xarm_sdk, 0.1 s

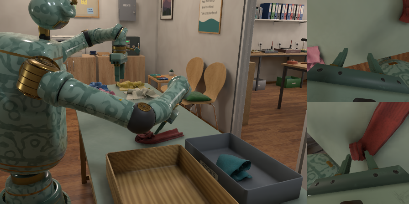R 492 -95 58, -40 32 -86, 69 -51 -51, 41. L 420 205 211, 1 0 -100, -50 -87 -1, 60. Base. Camera 162 -1093 469, 30 91 -28, 95 -31 2
right.set_servo_cartesian([491.7, -94.6, 58.1, -149.1, -0.8, 52.8])
right.set_gripper_position(317)
left.set_servo_cartesian([419.8, 205.4, 211.4, -179.6, -0.1, -29.7])
left.set_gripper_position(460)
base.move(0.0, 0.0, 0.0)

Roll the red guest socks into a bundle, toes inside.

right.set_servo_cartesian([490.5, -94.6, 74.0, -156.5, -0.8, 53.0])
right.set_gripper_position(333)
left.set_servo_cartesian([419.6, 205.5, 211.4, -179.6, -0.1, -29.7])
base.move(0.0, -0.1, 0.0)
